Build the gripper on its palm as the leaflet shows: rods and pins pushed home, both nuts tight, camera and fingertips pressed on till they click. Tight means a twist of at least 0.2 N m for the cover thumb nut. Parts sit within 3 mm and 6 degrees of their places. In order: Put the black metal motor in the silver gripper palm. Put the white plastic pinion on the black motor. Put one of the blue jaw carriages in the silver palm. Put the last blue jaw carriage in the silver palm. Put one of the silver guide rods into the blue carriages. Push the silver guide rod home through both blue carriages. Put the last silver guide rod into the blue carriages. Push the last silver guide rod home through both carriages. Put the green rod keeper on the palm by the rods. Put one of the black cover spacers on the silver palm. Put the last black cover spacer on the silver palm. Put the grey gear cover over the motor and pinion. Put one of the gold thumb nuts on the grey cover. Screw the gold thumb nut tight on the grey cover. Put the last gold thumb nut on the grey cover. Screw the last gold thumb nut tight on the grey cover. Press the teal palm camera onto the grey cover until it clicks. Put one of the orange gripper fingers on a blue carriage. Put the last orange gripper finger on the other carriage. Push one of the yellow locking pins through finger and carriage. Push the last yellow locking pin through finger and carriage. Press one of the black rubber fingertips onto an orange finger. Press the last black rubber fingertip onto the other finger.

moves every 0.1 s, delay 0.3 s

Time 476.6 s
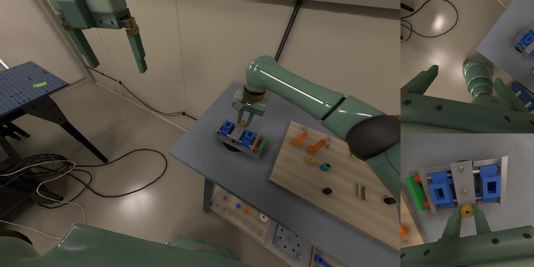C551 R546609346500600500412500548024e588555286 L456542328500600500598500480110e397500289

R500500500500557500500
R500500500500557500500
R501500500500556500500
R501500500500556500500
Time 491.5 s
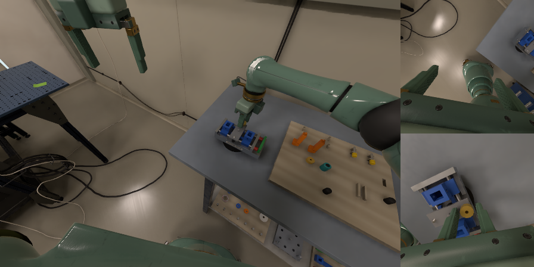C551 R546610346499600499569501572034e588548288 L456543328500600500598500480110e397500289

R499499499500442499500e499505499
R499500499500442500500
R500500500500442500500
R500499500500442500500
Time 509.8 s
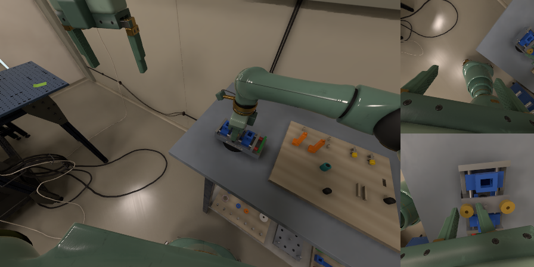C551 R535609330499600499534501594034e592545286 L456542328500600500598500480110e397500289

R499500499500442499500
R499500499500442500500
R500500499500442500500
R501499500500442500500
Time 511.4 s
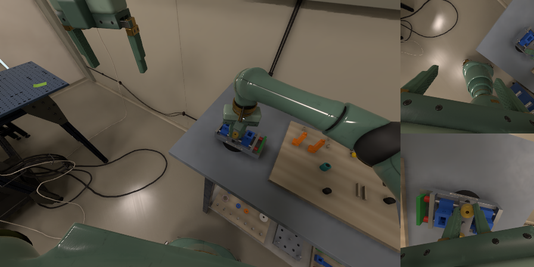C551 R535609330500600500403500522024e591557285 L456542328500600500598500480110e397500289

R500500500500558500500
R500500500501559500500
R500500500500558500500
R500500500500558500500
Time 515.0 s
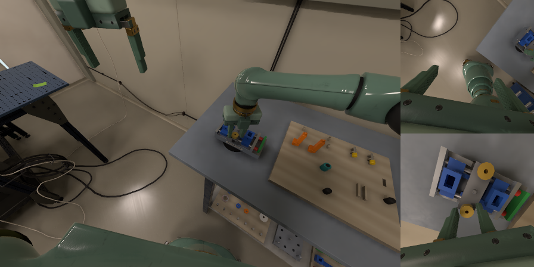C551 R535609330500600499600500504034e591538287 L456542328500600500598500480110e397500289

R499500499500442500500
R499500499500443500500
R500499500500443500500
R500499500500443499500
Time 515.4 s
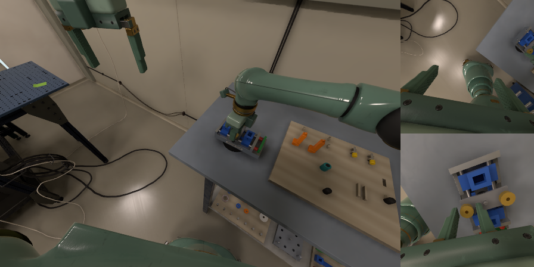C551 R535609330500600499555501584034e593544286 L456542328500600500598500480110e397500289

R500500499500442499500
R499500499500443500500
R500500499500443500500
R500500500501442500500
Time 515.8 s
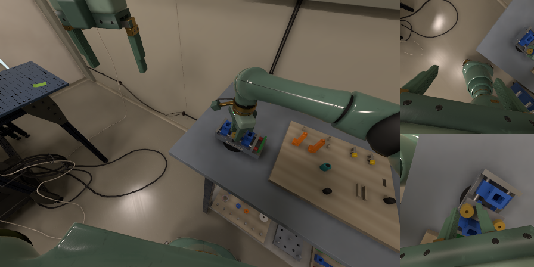C551 R535609330500600499484501599034e592550286 L456542328500600500598500480110e397500289

R500499500501446500466
R500499499500466500500
hold
hold
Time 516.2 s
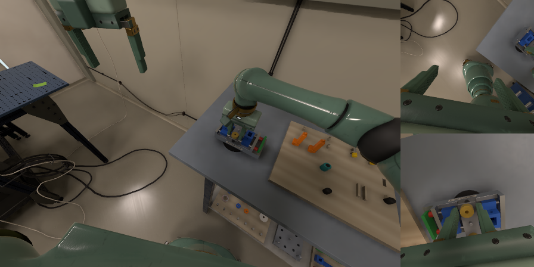C551 R535609330500600500410500544032e592555285 L456542328500600500598500480110e397500289

R499499499500504500500
R499499499500523500500
R499499499500544500500
R500499499500555500500
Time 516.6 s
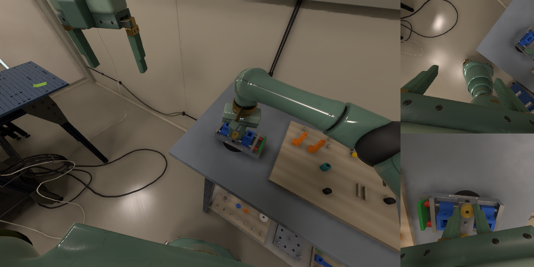C551 R535609330500600500403500525025e592557284 L456542328500600500598500480110e397500289

R500499500500557500500
R500499500500557500500
R500499500500557500500
R500499500500557500500
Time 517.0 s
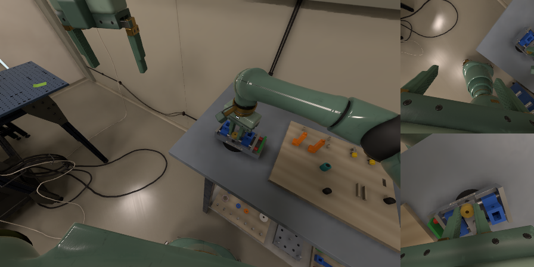C551 R535609330500600500438500578025e592553285 L456542328500600500598500480110e397500289

R500499500500557500500
R500499500500557500500
R500499500500557500500
R500499500501556500500
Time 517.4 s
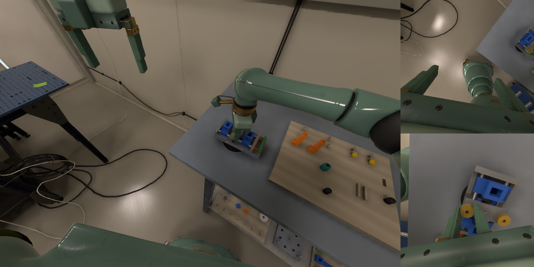C551 R535609330500600499517501599025e592548286 L456542328500600500598500480110e397500289

R500499500501556500500
R500499500500557500500
R500499500500556500500
R500499500500557500500
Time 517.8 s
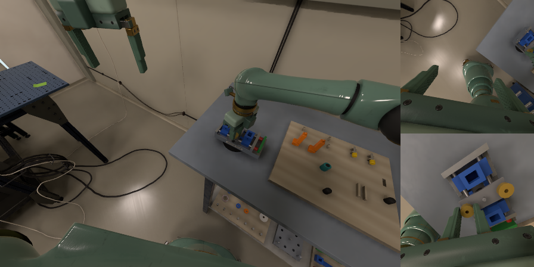C551 R535610330500600499585501553025e592542287 L456542328500600500598500480110e397500289

R501499500500557500500
R501499500500556500500
R501499500500557500500
R500499499500557500500
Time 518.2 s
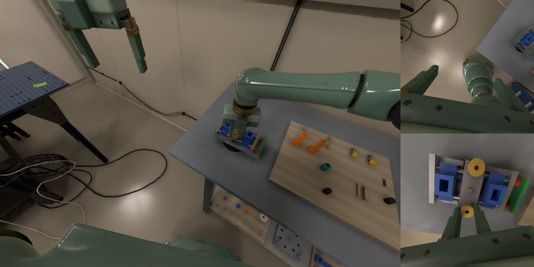C551 R535610330499600499596500473025e591536287 L456542328500600500598500480110e397500289

R500499499500553500500
R500499499500533500500
hold
hold
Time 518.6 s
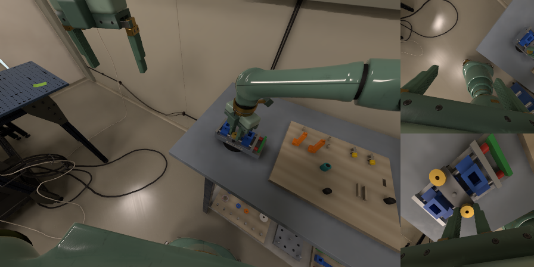C551 R535610330499600499544499410025e589530288 L456542328500600500598500480110e397500289

hold
R501499499500500500515
R501499499500500500509
hold
hold
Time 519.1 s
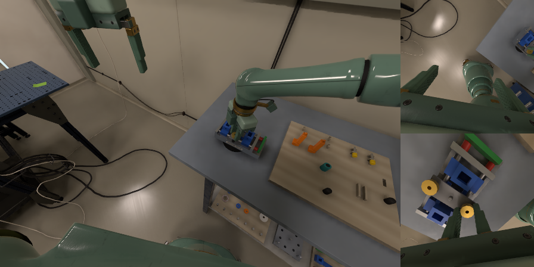C551 R535610330499600499526499403025e588528288 L456542328500600500598500480110e397500289

R499500500500487500500
R500500500500463500500
R500500500500445499500
R500500500500440500500
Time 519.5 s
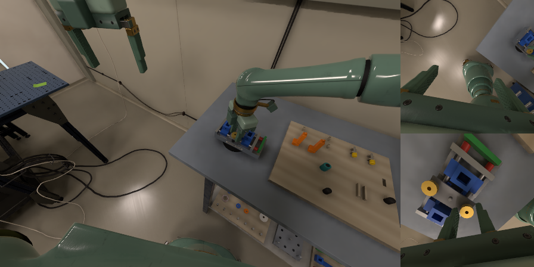C551 R535610330499600499526499403034e589528288 L456542328500600500598500480110e397500289

R500500500500440500500
R501499500500441500500
R500499500501441500500
R500500499500440500500
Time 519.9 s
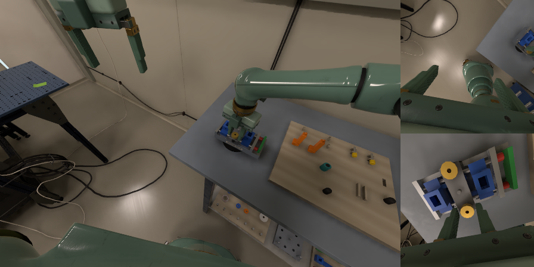C551 R535610330499600499582500442034e590533288 L456542328500600500598500480110e397500289

R500500499500440500500
R500500500500440500500
R500500500500441500500
R499500500500440499500
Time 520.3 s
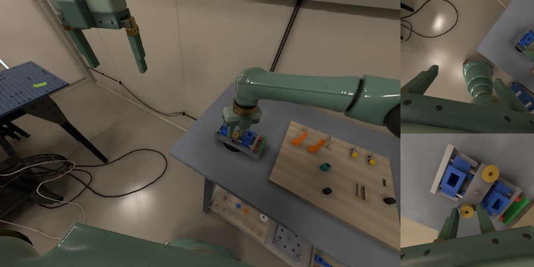C551 R535609330500600499597501526034e592540287 L456542328500600500598500480110e397500289

R499500499501440500500
R499500499500440500500
R500499499500440500500
R500499499500441500500
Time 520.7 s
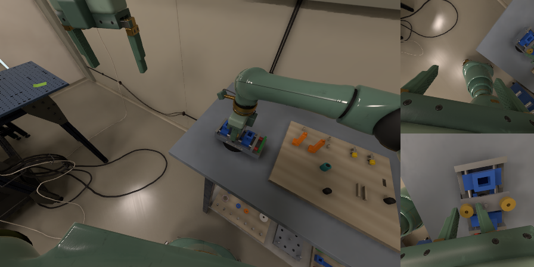C551 R535609330500600499541501591034e592546286 L456542328500600500598500480110e397500289

R500500499501441500500
R500500499501441500500
R500500499500440500500
R500500499500440500500
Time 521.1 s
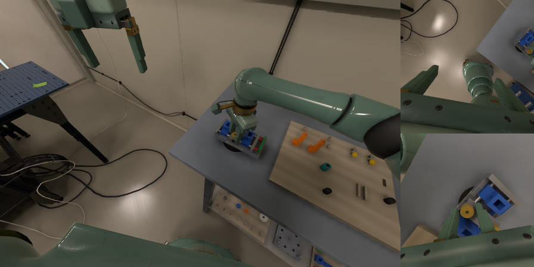C551 R535609330500600499456501590034e592552285 L456542328500600500598500480110e397500289

R500499500500440500500
R500499500501441500500
R500500499501454500466
R500500499500478500500
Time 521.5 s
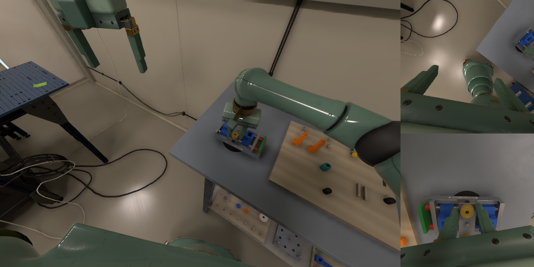C551 R535609330499600499403499522034e592557284 L456542328500600500598500480110e397500289

R500500499500493500500
hold
R500500499500513500500
R500500499500536500500
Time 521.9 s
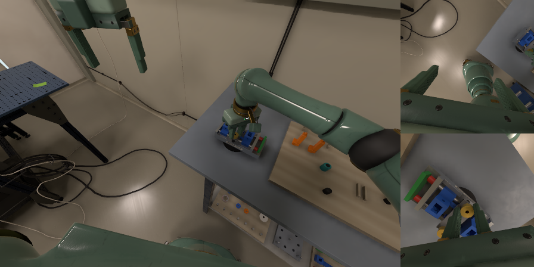C551 R535609330499600500408499460025e591561283 L456542328500600500598500480110e397500289

R500500499500553500500
R500500500500558500500
R500500500500558500500
R500500500500558500500
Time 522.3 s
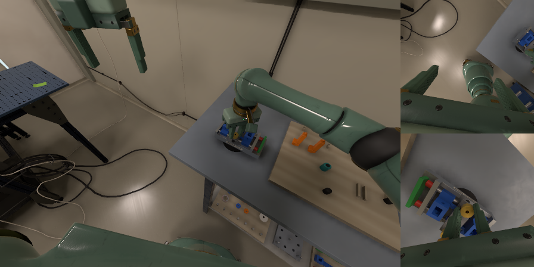C551 R535609330499600500402499482024e591559284 L456542328500600500598500480110e397500289

R500500500500558500500
R500500500500558500500
R500500500500558500500
R500500500500558500500
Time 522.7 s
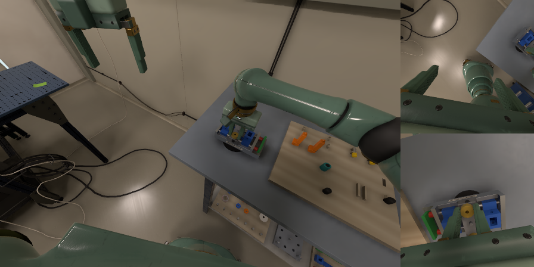C551 R535609330500600500422500562024e592554285 L456542328500600500598500480110e397500289

R500500500500559500500
R500500500500558500500
R500500500500558500500
R500500500500558500500
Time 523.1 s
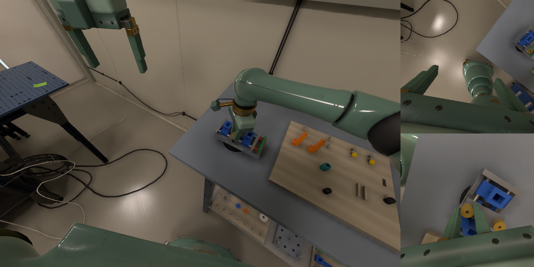C551 R535609330500600499496501600024e592548286 L456542328500600500598500480110e397500289

R500500500500559500500
R501500500501558500500
R501500500501557500500
R501500500500558500500
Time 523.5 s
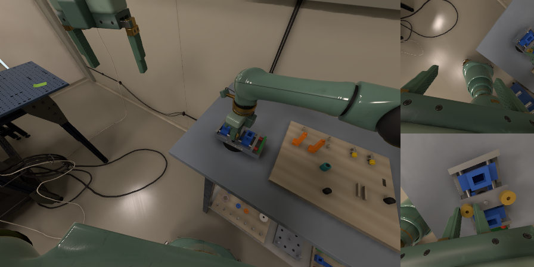C551 R535610330500600499573501568024e592542287 L456542328500600500598500480110e397500289

R500500499500558500500
R500500499500558500500
R500500499500558500500
R500500499500558500500
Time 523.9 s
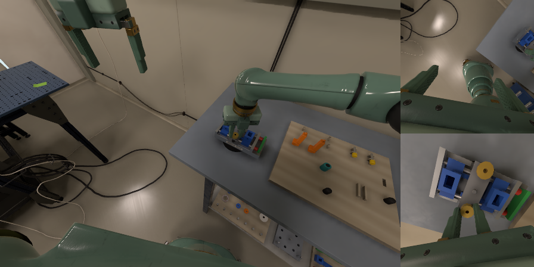C551 R535610330500600499600500501024e591537287 L456542328500600500598500480110e397500289

R500500499500545500500
R500500499500522500500
R500500499500506500500
hold
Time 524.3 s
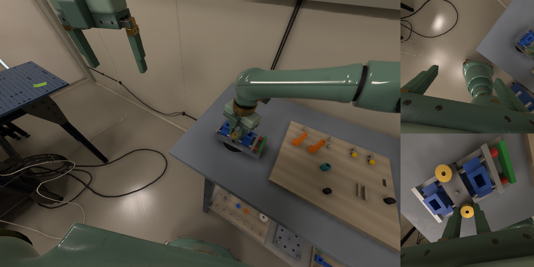C551 R535610330499600499557499418024e589530288 L456542328500600500598500480110e397500289

hold
R500500499500500500515
R500500499500500500510
hold
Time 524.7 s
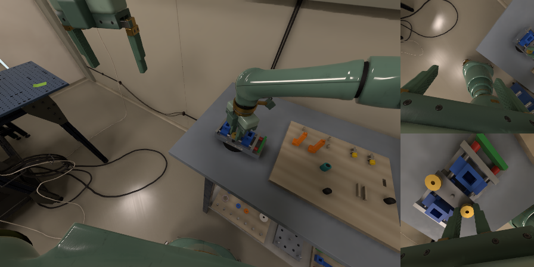C551 R535610330499600499540499408024e589529288 L456542328500600500598500480110e397500289

hold
R500499500500487500500
R500499500500464500500
R501500500500448500500
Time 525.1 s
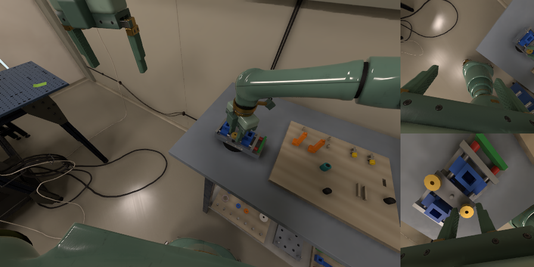C551 R535610330499600499540499408034e589529288 L456542328500600500598500480110e397500289

R501500500501443500500
R500500500500442500500
R500499500500441500500
R500500500500442500500
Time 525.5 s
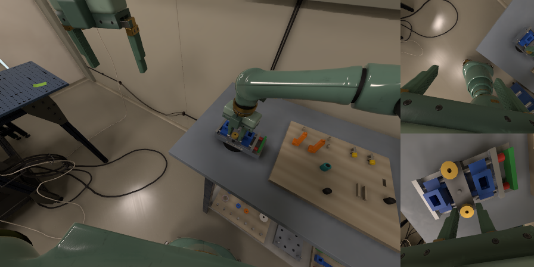C551 R535610330499600499582500443034e590533288 L456542328500600500598500480110e397500289

R500500500500443500500
R500500500500443499500
R500500500500442499500
R499500499500442500500
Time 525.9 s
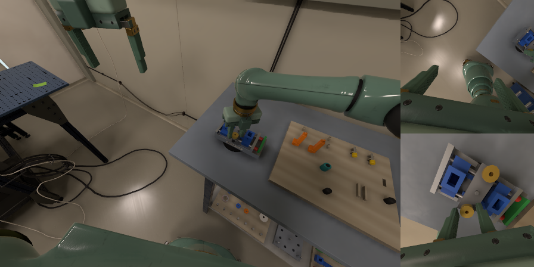C551 R535610330499600499597501525034e592539287 L456542328500600500598500480110e397500289

R500499499500442500500
R500499499500442500500
R500500499500442500500
R500500500500442500500
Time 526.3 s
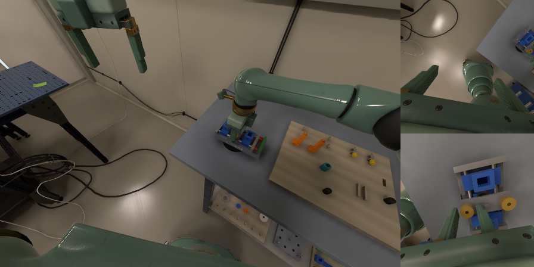C551 R535610330500600499545501589034e592545286 L456542328500600500598500480110e397500289

R500500500501442500500
R499500499501441500500
R500500499500442500500
R500499499500442500500
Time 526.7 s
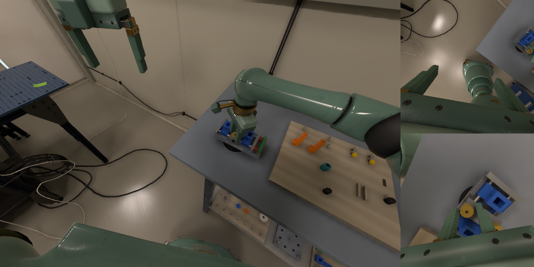C551 R535610330500600499462501592034e592551286 L456542328500600500598500480110e397500289

R500500499500443500500
R500500499500455500466
R500500499500478500500
hold
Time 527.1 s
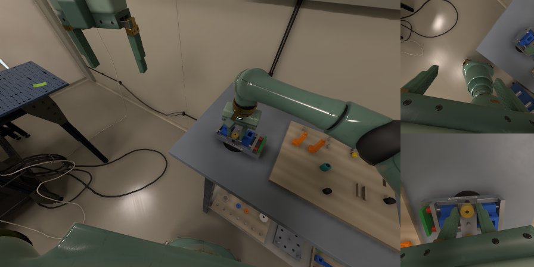C551 R535610330500600499409500541034e592556285 L456542328500600500598500480110e397500289

hold
R500499500501512500500
R499500500500535500500
R500500500500551500500
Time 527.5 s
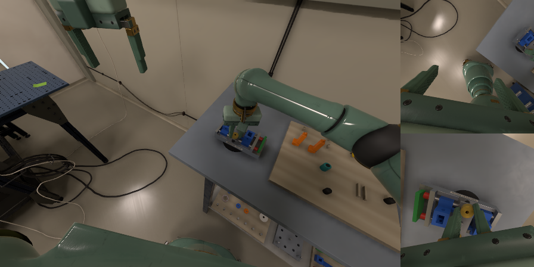C551 R535610330499600499400499502024e592558284 L456542328500600500598500480110e397500289

R500500500500557500500
R500500500500557500500
R500500500500557500500
R500500500500556500500
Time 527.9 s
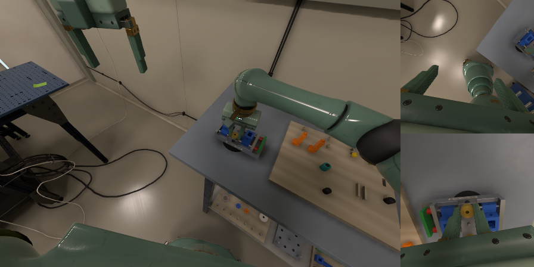C551 R535610330500600500415500553024e592556285 L456542328500600500598500480110e397500289

R500500500500556500500
R500500500500556500500
R500500500500557500500
R500500500500557500500
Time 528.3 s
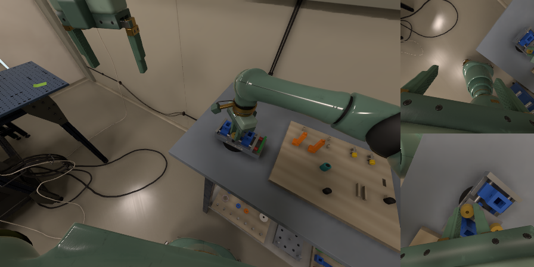C551 R535610330500600499482500598024e592550286 L456542328500600500598500480110e397500289

R501500500500556500500
R501500500500557500500
R501500500500557500500
R501500500500556500500
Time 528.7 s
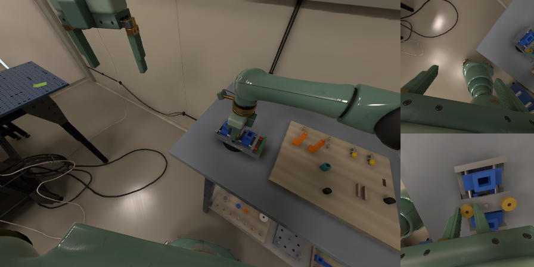C551 R535610330500600499553501585024e592545287 L456542328500600500598500480110e397500289

R501500499500557500500
R501500499500557500500
R500500499500557500500
R500499499500556500500
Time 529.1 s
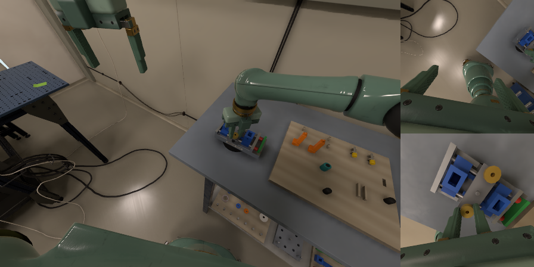C551 R535610330500600499600500508024e592539287 L456542328500600500598500480110e397500289

R500499499500556500500
R500499499500544500500
R500499499500522500500
hold
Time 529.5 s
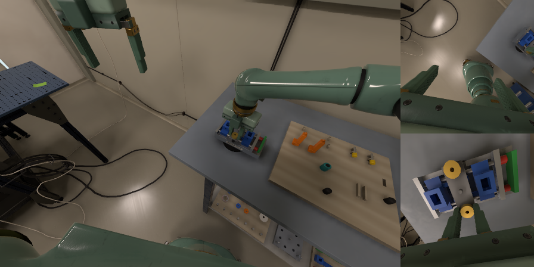C551 R535610330500600499579500439024e590533288 L456542328500600500598500480110e397500289

hold
hold
R500499499500500500515
R500499499500500500510
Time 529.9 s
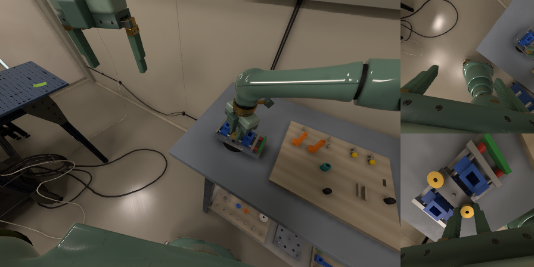C551 R535610330499600499548499412024e589530288 L456542328500600500598500480110e397500289

hold
hold
R500500500500487500500
R500500500500465500500
R500500500500449500500
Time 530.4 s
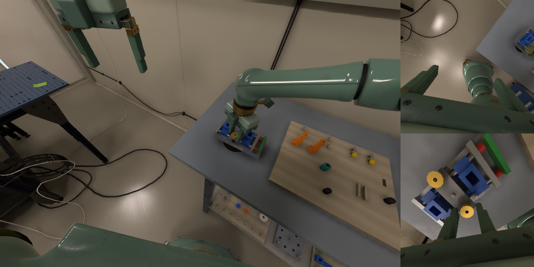C551 R535610330499600499548499412034e589530288 L456542328500600500598500480110e397500289

R501500499500444500500
R501500500500443500500
R500500500500443500500
R499500500500443500500
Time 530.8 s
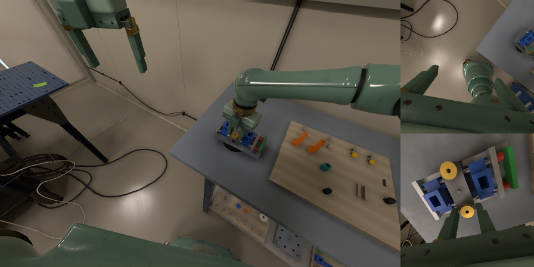C551 R535610330500600499574499433034e590534288 L456542328500600500598500480110e397500289

R499499500500443500500
R500499499500443500500
R500500500500443500500
R500500500500442500500
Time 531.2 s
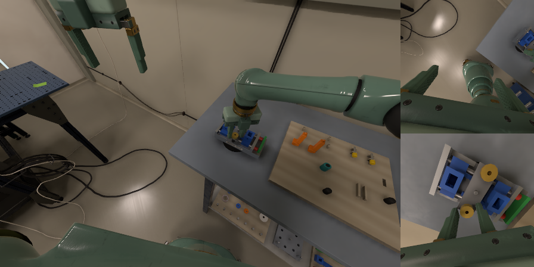C551 R535610330500600499599500511034e592540287 L456542328500600500598500480110e397500289

R499500499500443500500
R499500499501443500500
R500500500501443500500
R500499499500444500500
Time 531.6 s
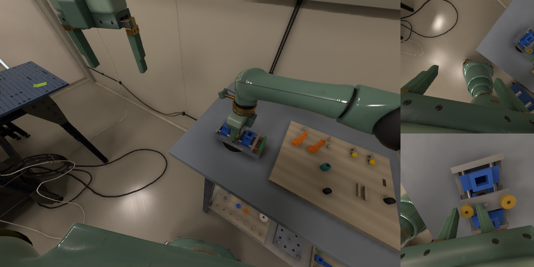C551 R535610330500600499549501587034e592546286 L456542328500600500598500480110e397500289

R500499499500443500500
R499500499500443500500
R500500499500443500500
R500500499501444500500
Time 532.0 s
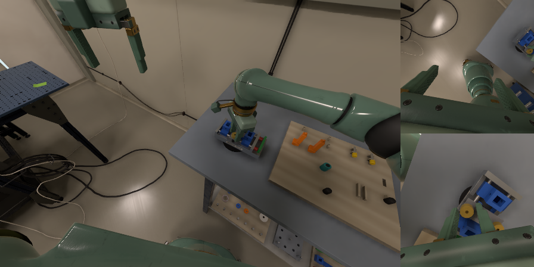C551 R535610330500600500477500597034e592551285 L456542328500600500598500480110e397500289

R500500499501443500500
R500500499500455500466
R500499500500477500500
hold
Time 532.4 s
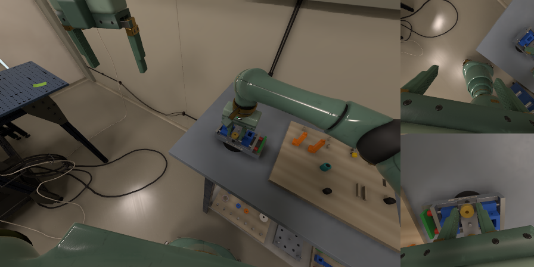C551 R535610330499600500408500539034e592556284 L456542328500600500598500480110e397500289

hold
R500499500500512500500
R500500500500533500500
R500500500500548500500
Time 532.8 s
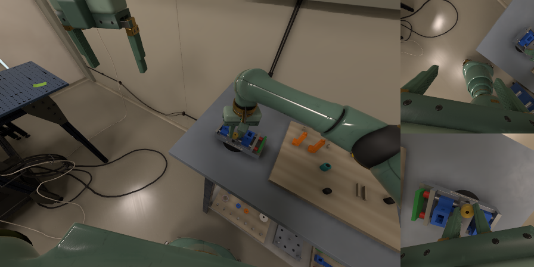C551 R535610330499600499400499498024e591559284 L456542328500600500598500480110e397500289

R500500500500553500500
R500500500500552500500
R500500500500552500500
R500500500500553500500
